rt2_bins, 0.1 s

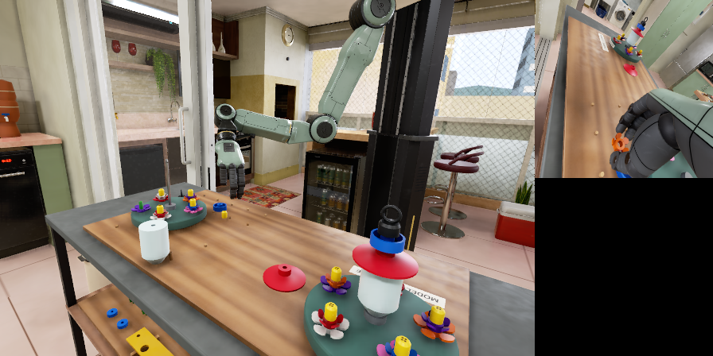R 546 19 74, 0 0 -100, 10 99 0, 30, tips 20 31 148, 31 80 150, 8 80 150, -13 49 73. Base. Camera 725 826 345, -33 -91 -26, -94 33 3

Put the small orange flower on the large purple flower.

0 136 133 135 128 128 114 222 128 129 128 127 127 128 128 127 128 128 128 127 128 128 128
